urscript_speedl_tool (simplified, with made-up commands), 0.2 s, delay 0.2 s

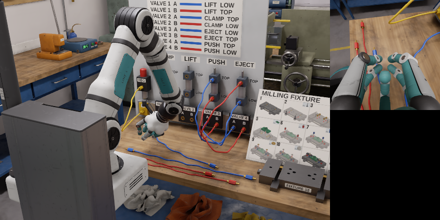R -106 716 1482, -51 74 45, 85 52 9, 24, tips 0 -24 147, 23 -7 147, 9 12 147, 12 -17 93, -14 -5 146. Base. Camera 799, -1 38 93, 100 3 0

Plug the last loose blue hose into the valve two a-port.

speedl(in_tool([-0.058, 0.029, 0.036, 0.24, -0.07, -0.09]), a=5)
rq_move(217)
set_thumb([0.000, 0.000, 0.000])
set_index([0.000, 0.000, 0.000])
set_middle([0.000, 0.000, 0.000])
set_ring([0.000, 0.000, 0.000])
set_little([0.000, 0.000, 0.000])
set_base([0.000, 0.000, 0.00])
